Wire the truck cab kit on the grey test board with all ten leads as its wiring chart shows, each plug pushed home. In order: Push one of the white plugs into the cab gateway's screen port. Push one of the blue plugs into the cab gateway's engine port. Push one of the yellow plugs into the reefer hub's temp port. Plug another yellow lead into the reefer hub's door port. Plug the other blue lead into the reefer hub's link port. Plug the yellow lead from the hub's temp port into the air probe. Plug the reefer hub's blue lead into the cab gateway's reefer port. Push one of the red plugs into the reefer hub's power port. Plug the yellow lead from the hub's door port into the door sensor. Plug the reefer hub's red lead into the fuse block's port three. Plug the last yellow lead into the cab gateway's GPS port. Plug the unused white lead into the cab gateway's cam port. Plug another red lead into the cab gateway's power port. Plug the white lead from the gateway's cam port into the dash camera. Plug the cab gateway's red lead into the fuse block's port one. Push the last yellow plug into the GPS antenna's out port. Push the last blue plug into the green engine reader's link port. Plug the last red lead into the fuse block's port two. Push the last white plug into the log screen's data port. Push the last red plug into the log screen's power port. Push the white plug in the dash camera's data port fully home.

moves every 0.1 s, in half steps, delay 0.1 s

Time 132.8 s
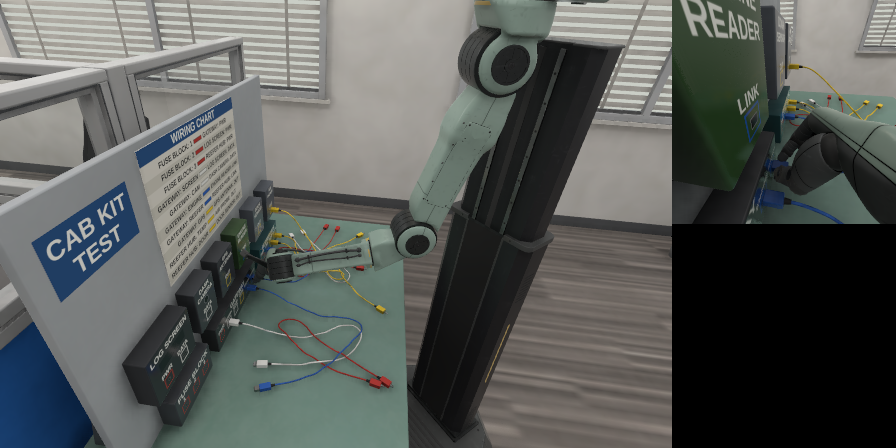C532 R445692473445582518525496597000t518543648i521570651m508554575r486552567e554623436

R504500502500494500500
hold
Rt504537483
hold
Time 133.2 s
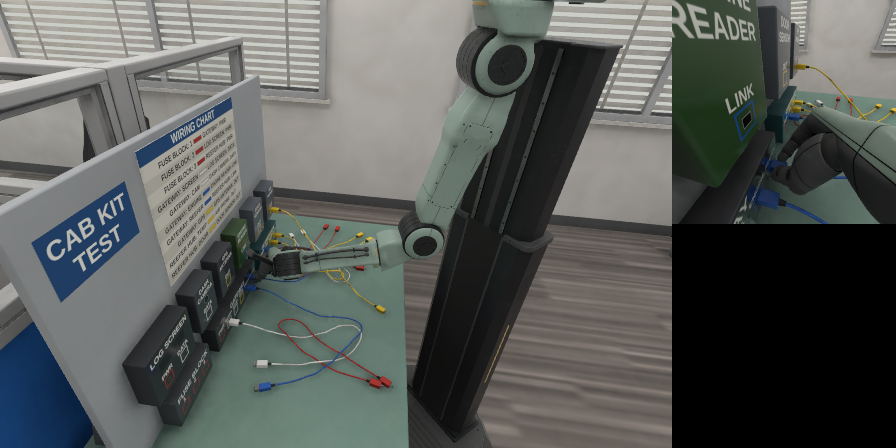C532 R446692473444582514518496598001t520542648i521570651m508554575r486552567e558623436

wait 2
Rt502529488i506470486
Rt501510497i502489497
Rt500499500i500501500
hold
Ri500501500
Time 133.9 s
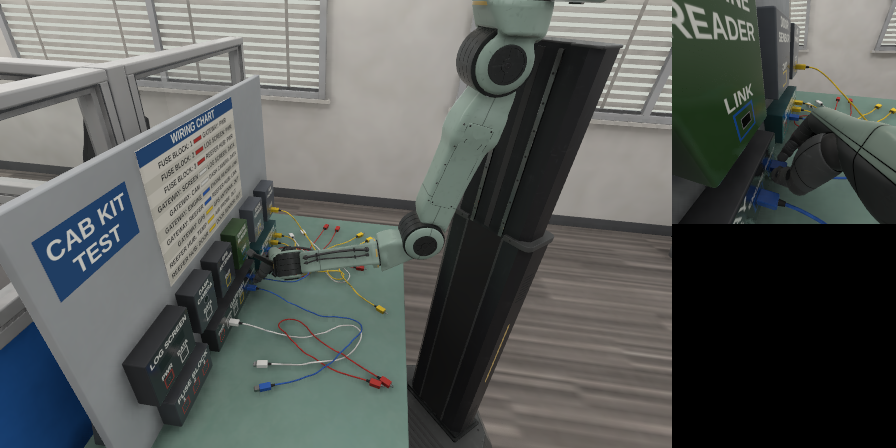C532 R446692474444582514518496598003t520541649i521571651m508554575r486552567e558623436

Rt500500499
Rt500498499i500502499
Rt500494500i499507499m500498503r500499503
Rt499491500i498510498m500499505r500499506
Rt500494501i499507500m500499509r500499506
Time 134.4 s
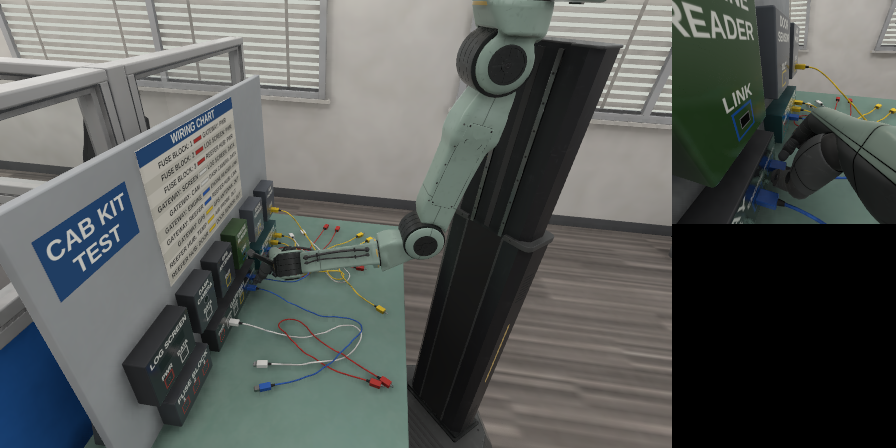C532 R446692474444582514518496598010t520536648i521576650m508553577r487551569e558624436

Rt500498500i500502500m500500508r500499507
Rm500500504r500499506
R500498498i500498500m500500503r500498505
R506488498m500500503
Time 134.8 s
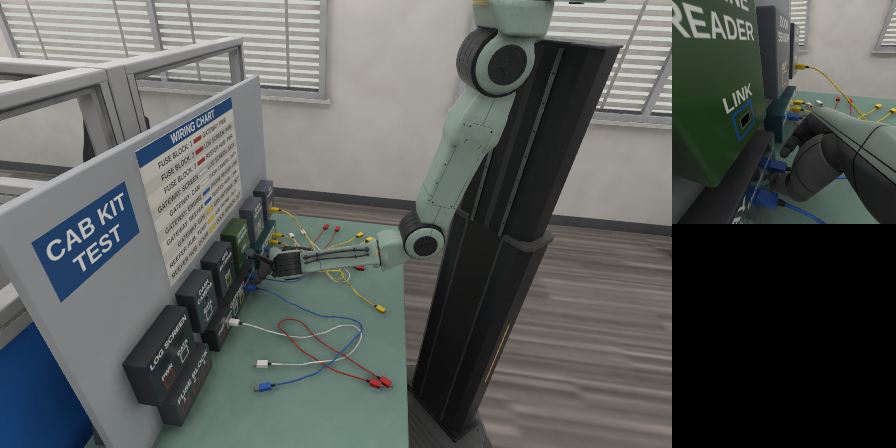C532 R446692474444582514518496598015t520532648i521581650m508553585r487550578e558624436

R514476499
R526468496m500500503
R539466492
R549472493
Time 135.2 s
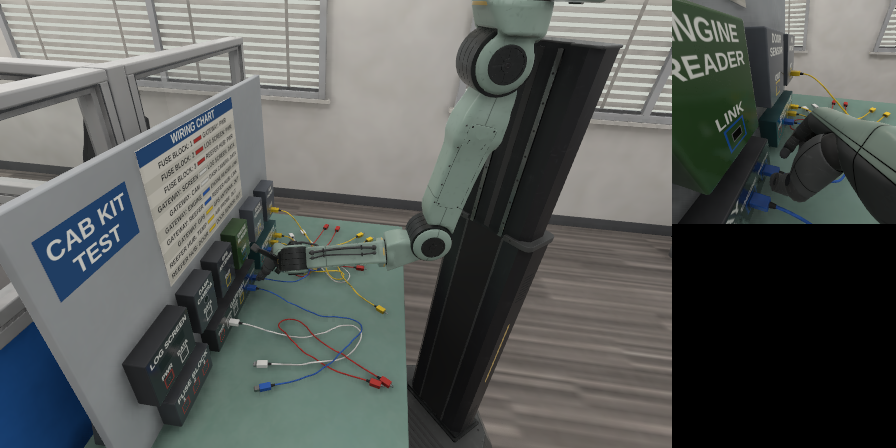C532 R450686473444582514518496598015t520532648i520580650m508552589r487548579e563624436

R551478493
R542482495
R532486496
R518494497
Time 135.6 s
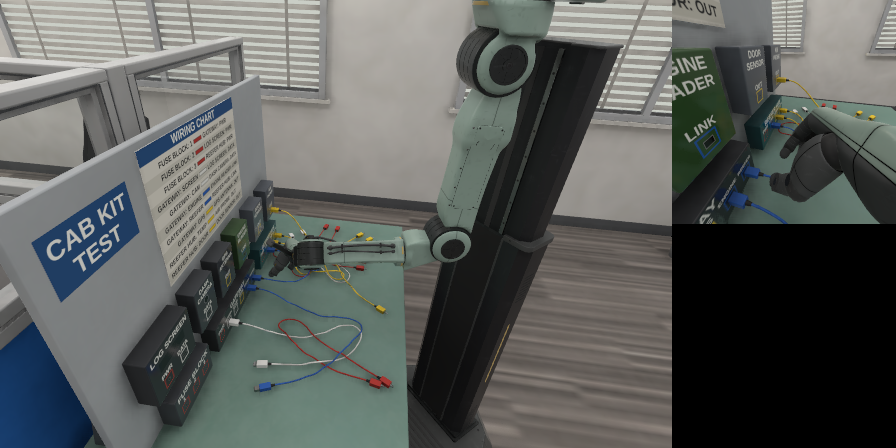C532 R460681471444582514518496598015t520532648i520580650m508552589r487548579e575625437

hold
R500500500
R500500500
hold
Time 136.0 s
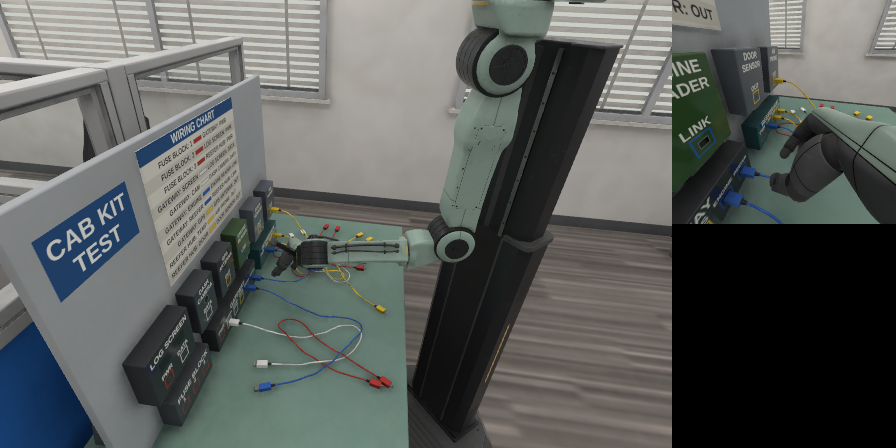C532 R462680471444582514518496598015t520532648i520580650m508552589r487548579e577625437

hold
R542500501500500496500i500501500
R582500505499500490500
R583498519497502480500
R566496534496504470500
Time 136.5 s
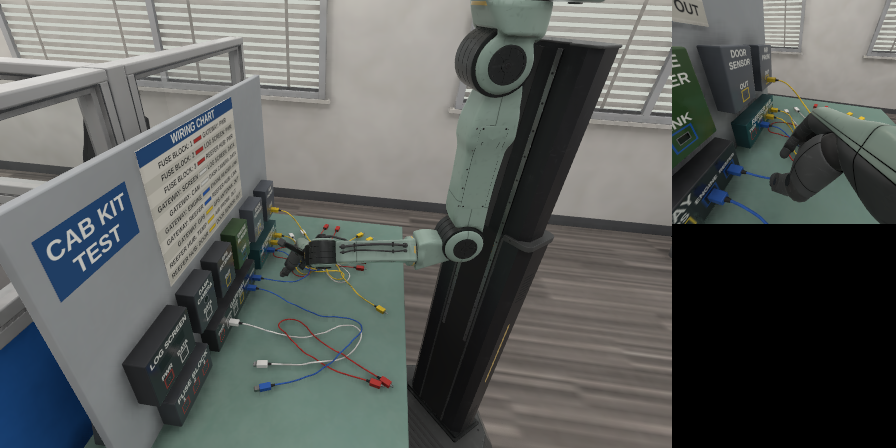C532 R471681471447584513518496598015t520532648i521581650m508552589r487548579e585625437

R554498539494502466500
R550500541492502465500
R550498541492504465500
R552496541494504464500
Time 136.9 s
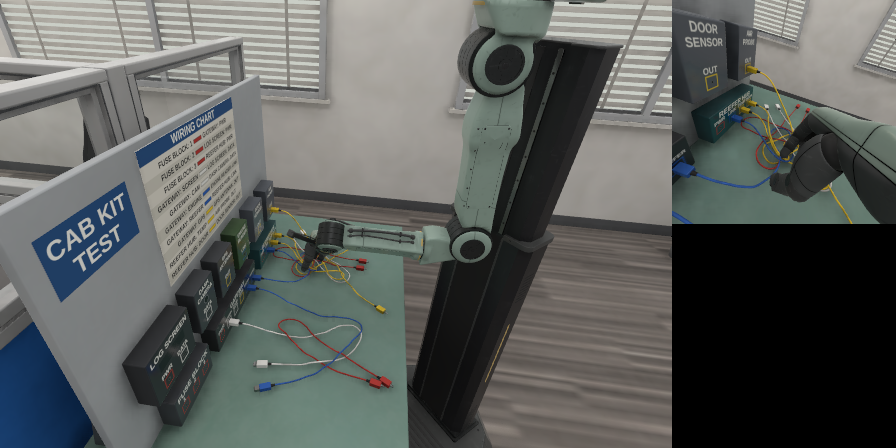C532 R485681480469595510519496598015t520532648i521581650m508552589r487548579e587625436

R553498543494502464500
R553498543494502466500
R551498543494502466500
R551500543492502463500
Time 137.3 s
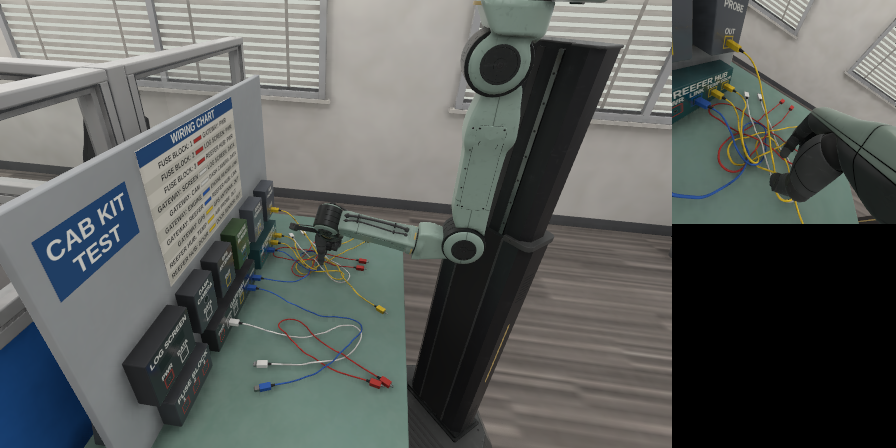C532 R498680489495600505519496598015t520532648i521581650m508552589r487548579e583625435

R554500541492502463500
R554498541492502465500
R553498543492502465500
R553498543492502465500
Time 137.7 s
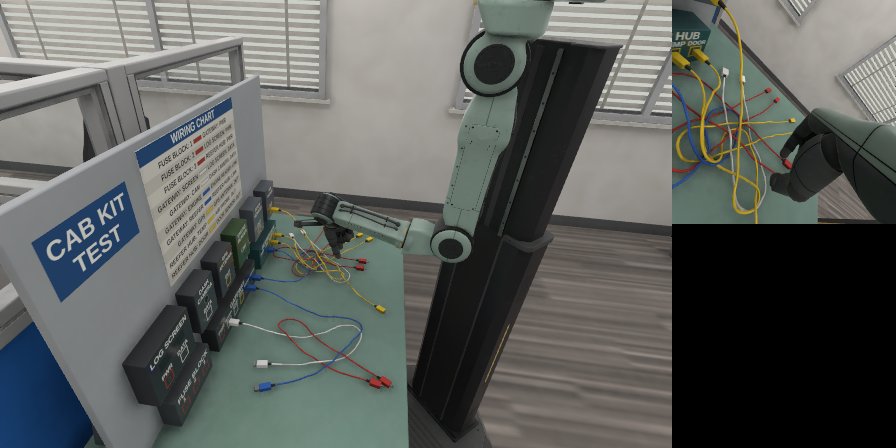C532 R511680498521598498520498598015t520532648i521581650m508552589r487548579e578625437

R552500541492502465500
R550502541494502468500
R546504537494500470500
R540510531494500474500
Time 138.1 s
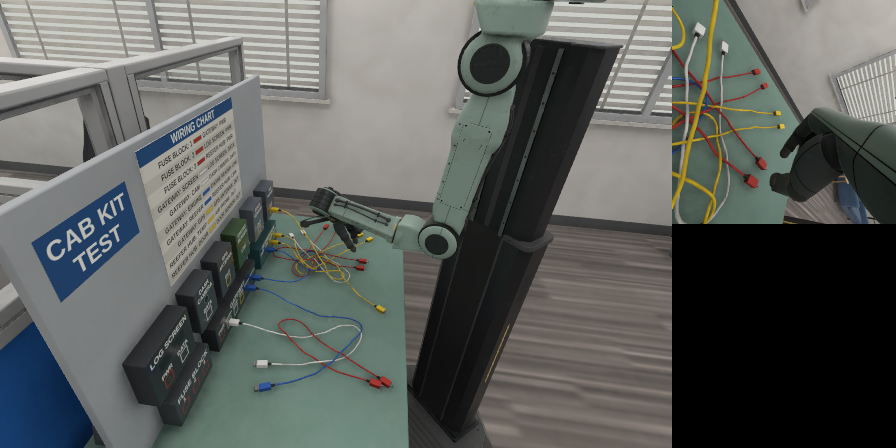C532 R524680507545589491521500598015t520532648i521581650m508552589r487548579e571625440

R525526520497500484500
R509536509
R504524502502500498500
hold
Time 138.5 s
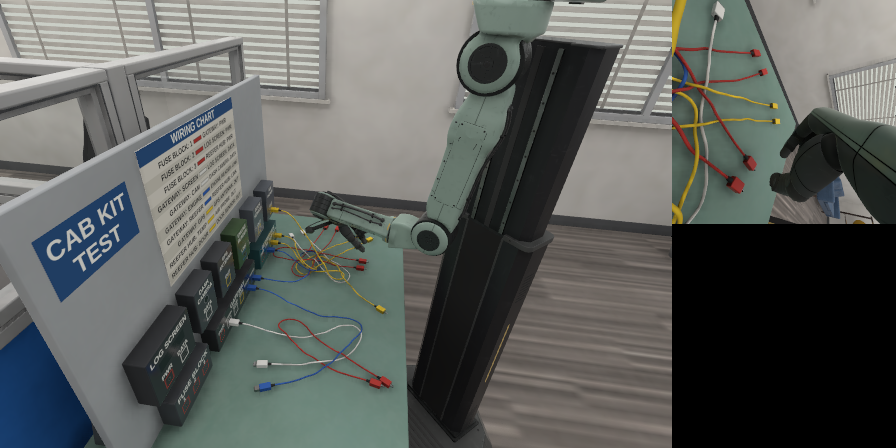C532 R531685511556582487521500598015t520532648i521581650m508552589r487548579e568625442

hold
hold
hold
R500530502t500499500
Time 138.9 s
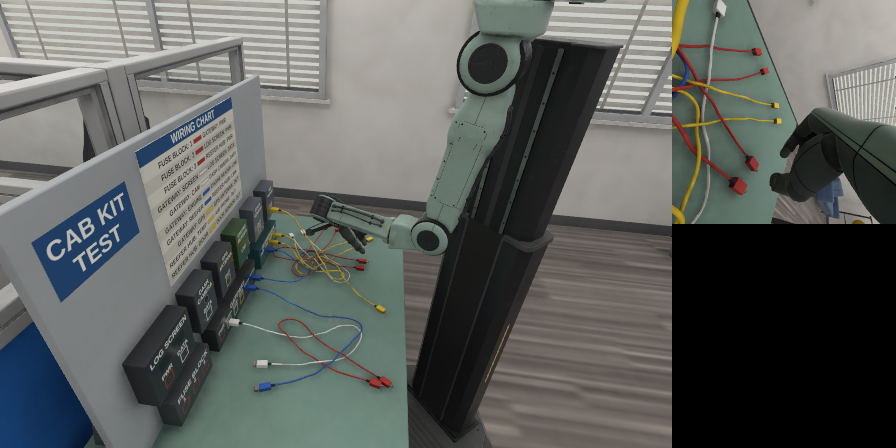C532 R531686511556582488521500598015t520532648i521581650m508552589r487548579e568625442

R502556504t500505499i500494499m500500499
R502558502t500500501i500499500m499500500
R500546502t500503500i500497500
R500534500t501510498i502490498m500500497r500500498
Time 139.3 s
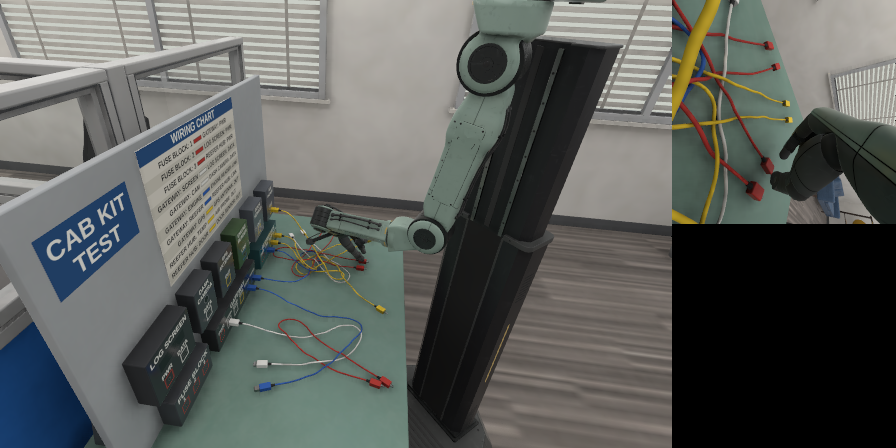C532 R531696512556582488521500598012t520534648i521578650m508552589r487548579e566624444

R502524498t500501500i500501500m500500501r500500501
R500512498t499497501m500500501r500500501
R500504500i498507501
Ri499505501
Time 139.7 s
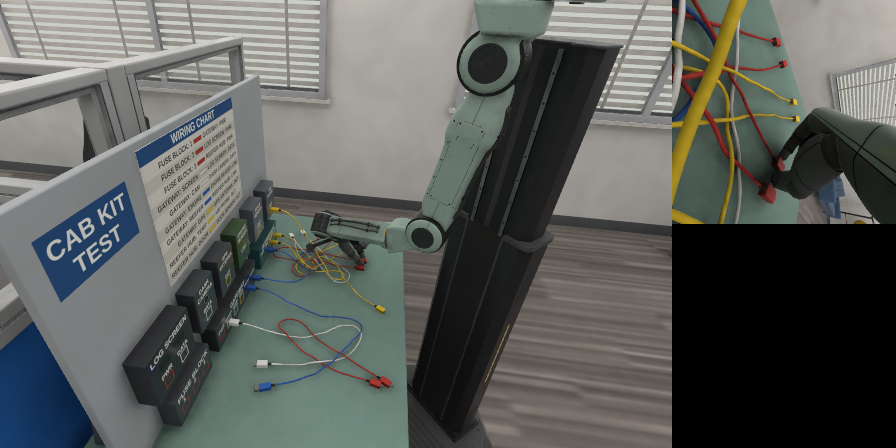C532 R531700512556582488521500598008t520536648i521575649m508552589r487548580e565624444

Rt500499500i499505502
hold
Ri499505502
Rt501503500i500501501
Rt501506500i501496500
R502502500498500500500i501493500
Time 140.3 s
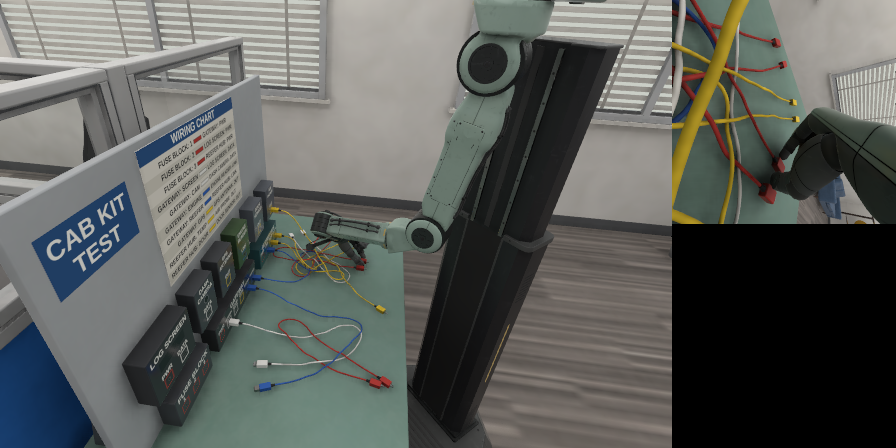C532 R531700512556582489521499598012t519534649i520577651m508552589r487548580e565624444

Rt500505500i501493500
R502504498t500505500i501492499
Rt499505500i501490499
Rt499500500i501492499
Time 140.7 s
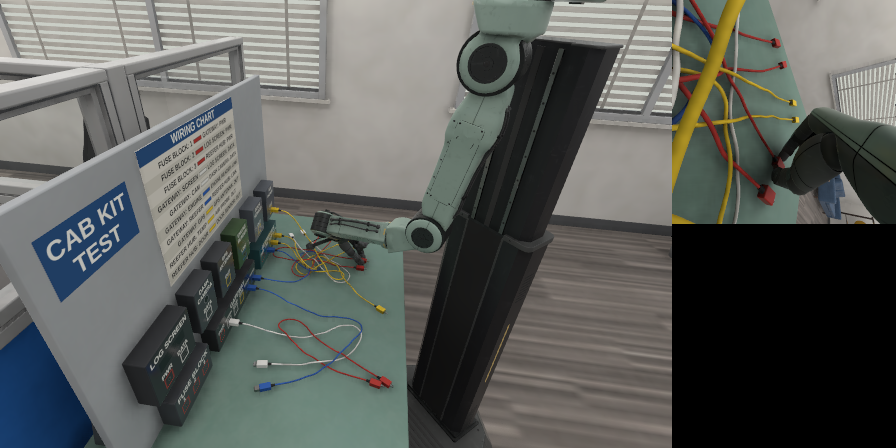C532 R531700512556582489521499598004t520540649i521574651m508552589r487548580e565624444

Rt501513496i503482494m500500498r500500498
Rt504528489i506469486m500500496r500500496
Rt505539482i508460479
Ri508461480m500500496r500500496
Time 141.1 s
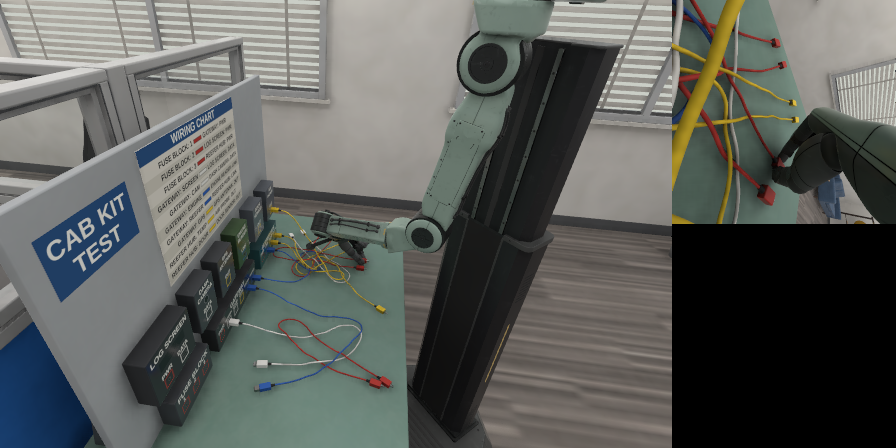C532 R531700512556582489521499598001t519542649i521571651m508552588r487548578e565624444

Ri508460480m500500496r500500497
Rt506537482r500500497
Rm500500496r500501497
hold
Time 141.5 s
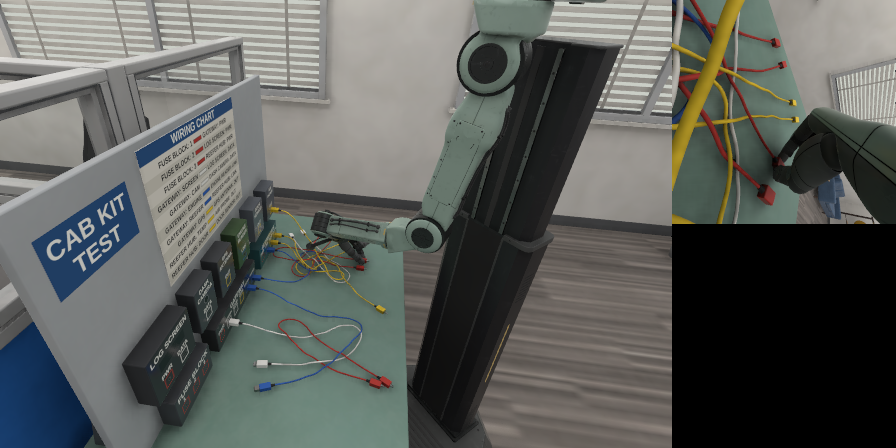C532 R531700512556582489521499598000t519543648i521571651m508553583r487548573e565624444

R500500498i508459479m500500496r500501497
R500484498
R500464498498498500500t506536483m500500497r500501497
R494452498498488500500t505530487i506465484m500501497
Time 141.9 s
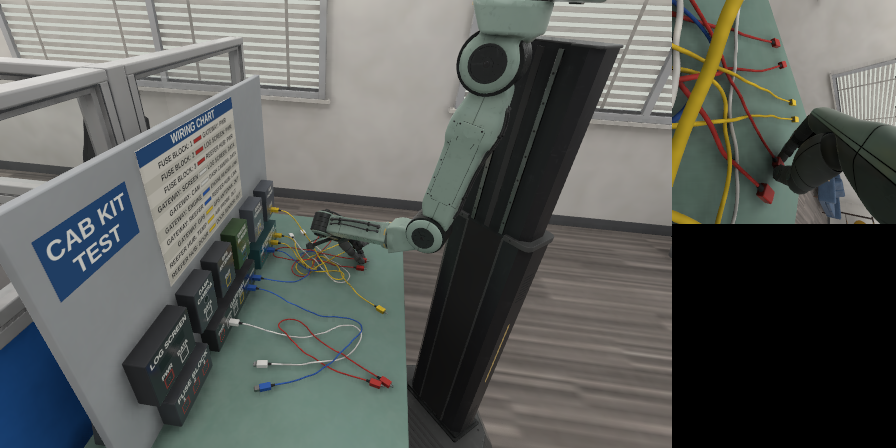C532 R531699512556582488521500598000t519543648i522571651m508553579r487550570e566624444

R486450495498478502500t504523491i504472488r500501498
R478458495498470502500t505526490i505469487m500501498r500501498
R476466495496466500500t506530488i504466484r500502499
R476468495496464500500t507533486i502462481r500501500
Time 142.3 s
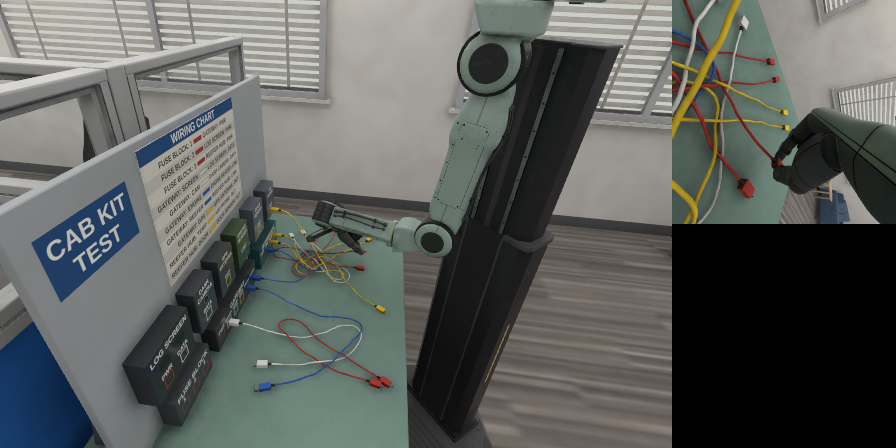C532 R528688512556583496506501600000t518544648i527571652m508554576r487551567e571625440

R478470493498464500500t508530487i505466484
R478470493498464500500t508534485i507464483
R480470493498462502500t508538482i508461480
R480472493498462502500
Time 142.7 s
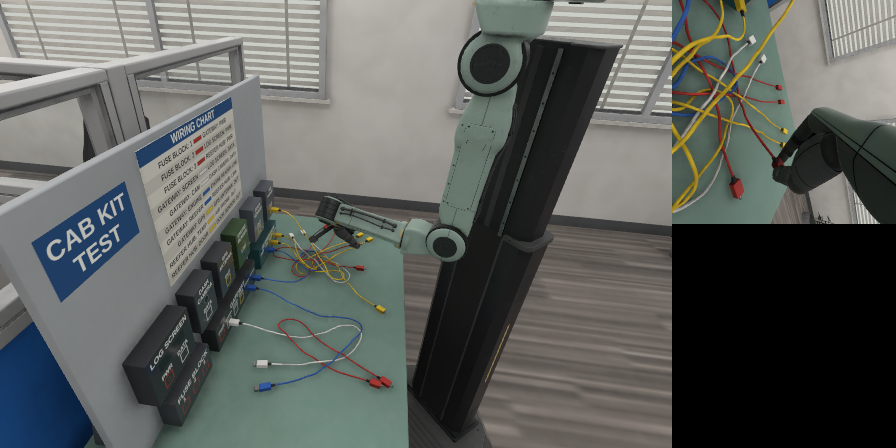C532 R524682511556582508481503598001t519543648i521571651m508554575r487552567e577625437

R478474495498464500500
R478476495496464500500
R480480495496464502500
R480482495498464502500
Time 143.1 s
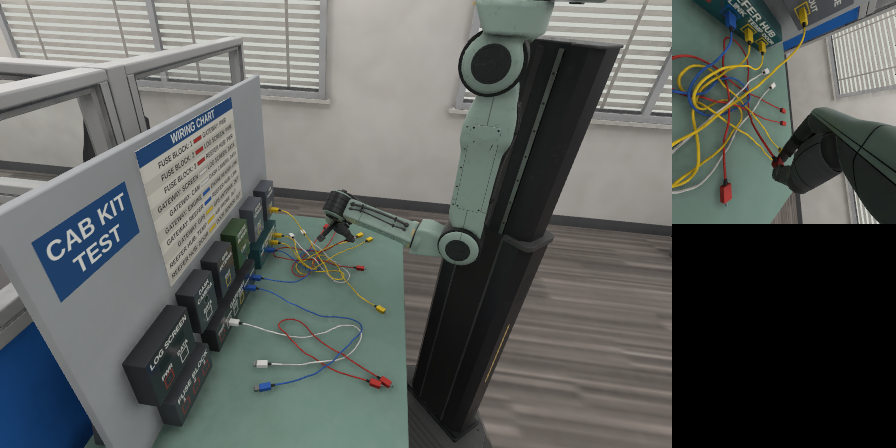C532 R518675510551583524451506587000t520543648i521571651m508554575r487552567e584625433

R480484493498462502500
R480486493496462502500
R478490493496464502500
R478492493496464502500
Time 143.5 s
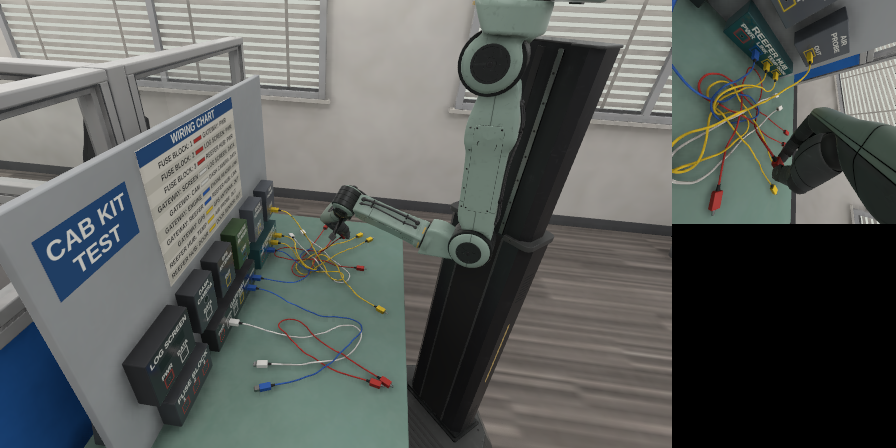C532 R513672509542584535428507569000t520543648i521571651m508554575r487552567e589624430

R478492493498464502500
R481494491498464502500
R481496489498462502500
R479496491498462500500
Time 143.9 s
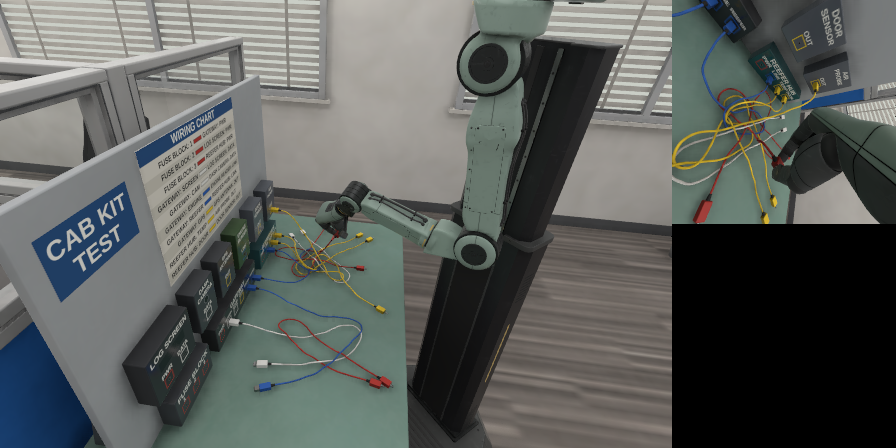C532 R507670508530585544412508546000t520543648i521571651m508554575r487552567e592624428

R478498493498464500500
R478498493498464502500
R481498491498462502500
R481500491498462502500
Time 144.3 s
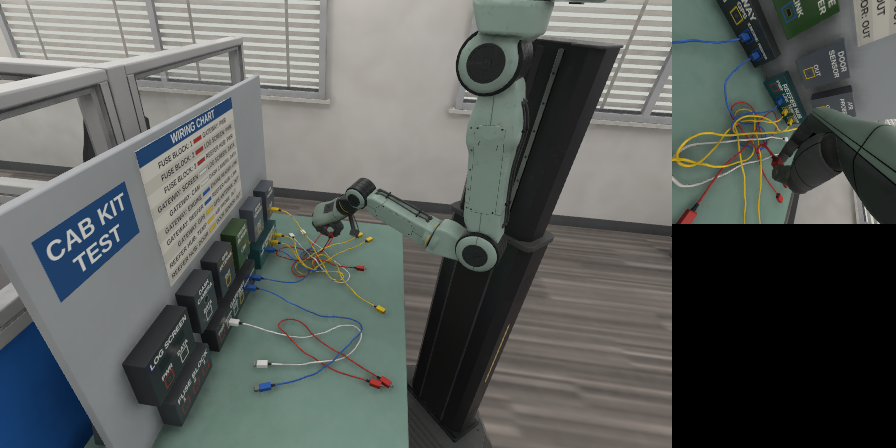C532 R502669506517585550402508519000t521543648i521571651m508554575r487552567e592624426

R482502493498464500500
R480500493500464500500
R480500493500462502500
R480500495498462502500
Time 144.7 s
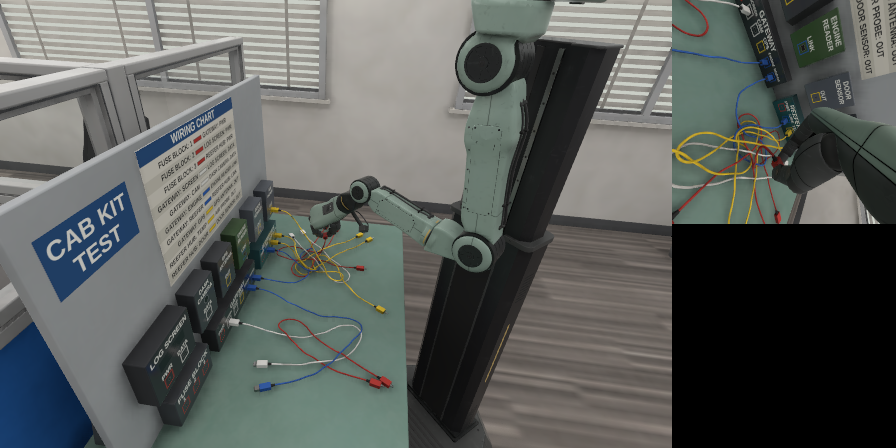C532 R497669504502585552401508490000t521543648i521571651m508554575r487552567e590624425

R480502493498464502500
R480502493498464502500
R480500493498464504500
R482502493498462504500
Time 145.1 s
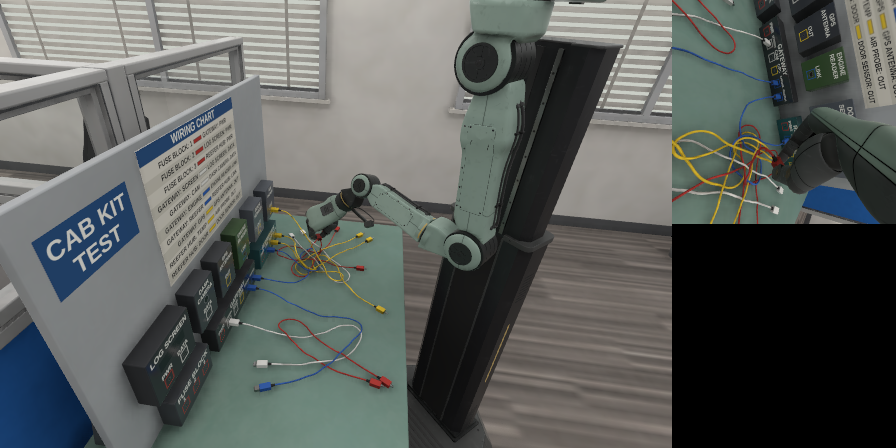C532 R492670502486585550408507462000t521543648i521571651m508554575r487552567e586625428

R482502495498462502500
R482502495498464502500
R482502495500464504500
R482502495500464504500
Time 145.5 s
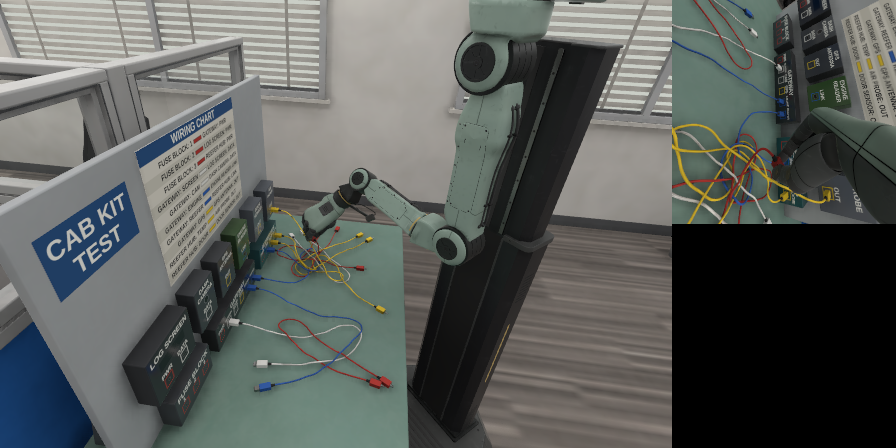C532 R487670501470585543422504437000t521543648i521571651m508554575r487552567e580625433

R482502497498464502500
R482502497498464502500
R482504497500464502500
R482506497500462502500
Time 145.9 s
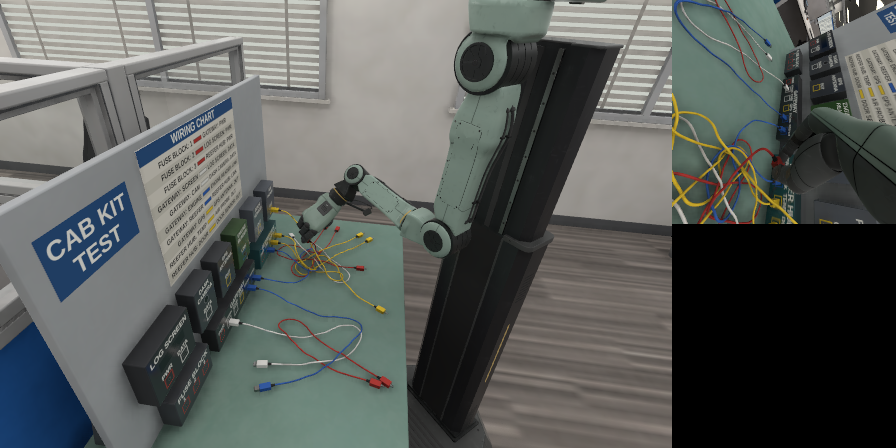C532 R483670499458584534440502420000t521543648i521571651m508554575r487552567e574625441

R482504495500462504500
R484502495498464504500
R480504497498466502500
R460512501500470502500
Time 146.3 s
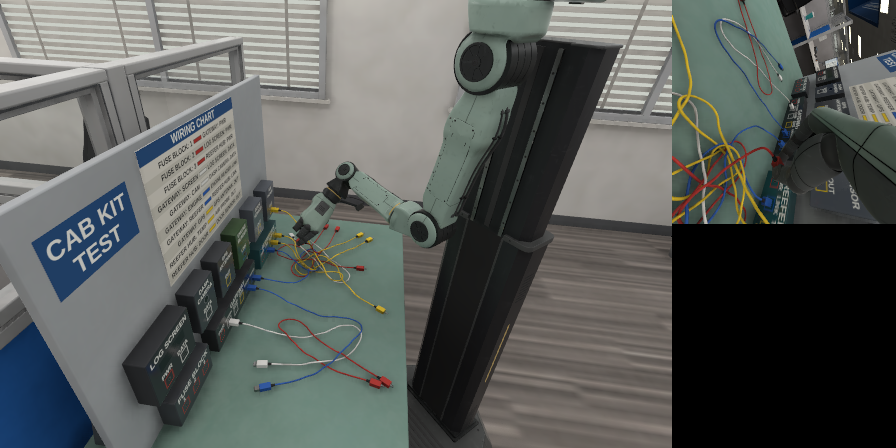C532 R478671498447583518469501405000t521543648i521571651m508554575r487552567e567624450

R442524504500476502500
R434540506498488502500
R435554508
R449558507
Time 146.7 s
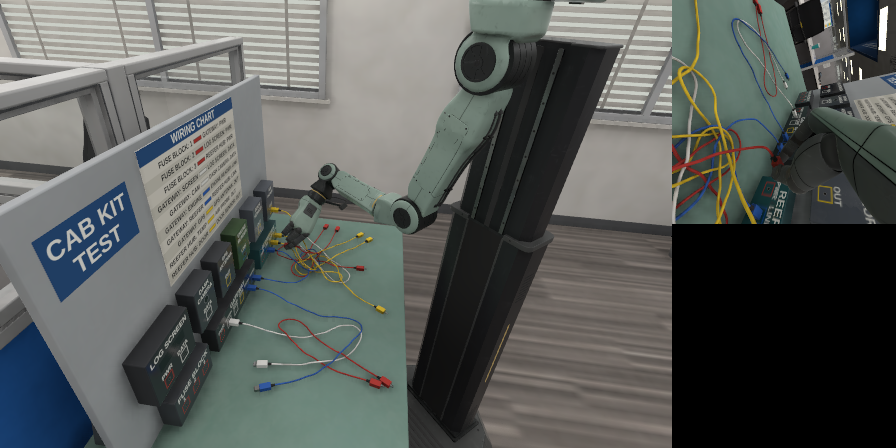C532 R466677498443582508486500401000t521543648i521571651m508554575r487552567e556620460

R466554506
R476546504
R482534503
R490518501
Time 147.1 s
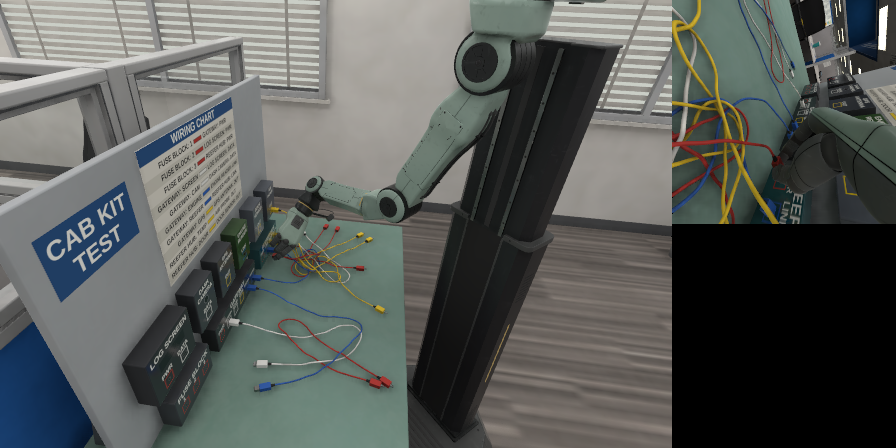C532 R457689499443582507486499401000t521543648i521571651m508554575r487552567e548616467

hold
Rt505534485i507463482
Rt504527489i506469487r500500499
Rt503521493i504476491m500501499r500501498
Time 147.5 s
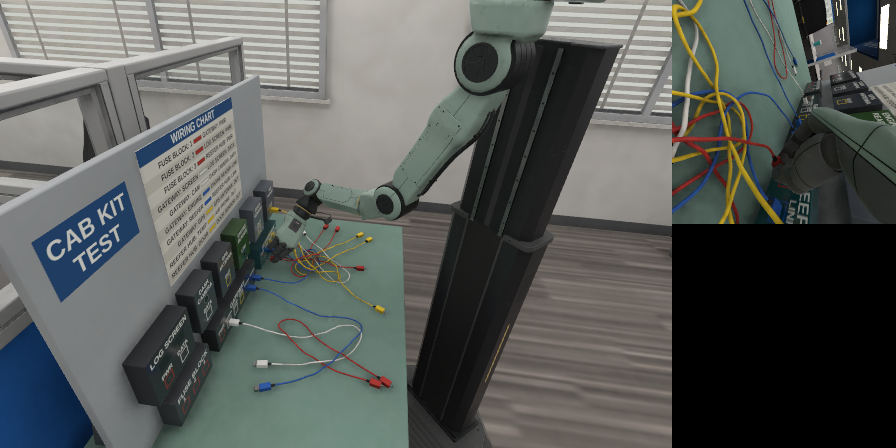C532 R456691499443582508486500401000t520543648i521571651m508554575r487552567e546615468

Rt503517494i503479492r500501499
hold
Rt503518494m500499501r500499501
hold
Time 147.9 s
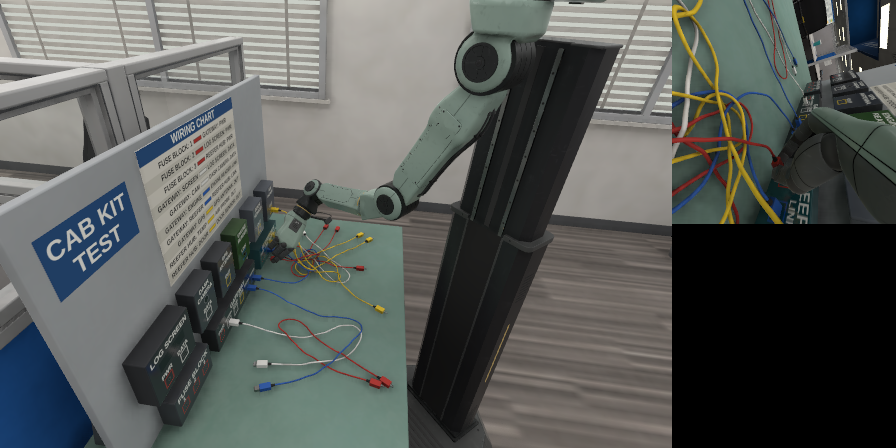C532 R456691499443582508486500401002t521542649i521571651m508555574r487553566e546615468

hold
hold
hold
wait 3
R492500501502496504500i503480493
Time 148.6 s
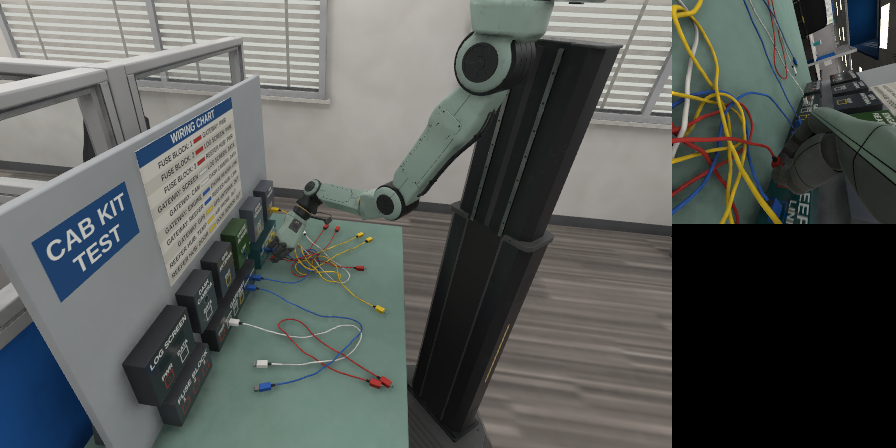C532 R456691499443582508486500401001t521541649i521570651m508554575r487552567e546615468

R484500503502494506500
R482498503
R486498501
R490500501
